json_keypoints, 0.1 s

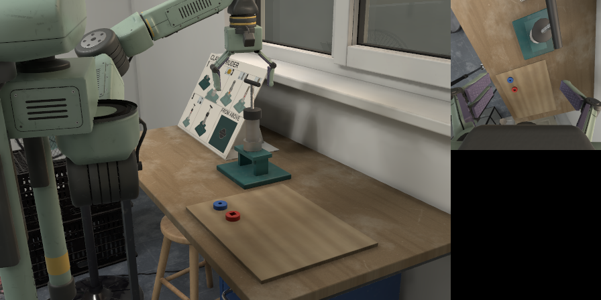R 553 397 273, 1 1 -100, 100 -3 1, 120. Base. Camera 296 -806 540, 16 93 -33, 98 -18 -3
{"arm": {"points": [552.3, 395.4, 393.2, 483.2, 398.9, 272.8, 622.7, 394.7, 273.6]}, "base": [0.0, 0.0, 0.000]}

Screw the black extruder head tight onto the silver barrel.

{"arm": {"points": [526.4, 386.4, 406.2, 456.8, 388.6, 286.1, 596.3, 384.3, 286.3]}, "base": [-0.1, -0.1, 0.000]}
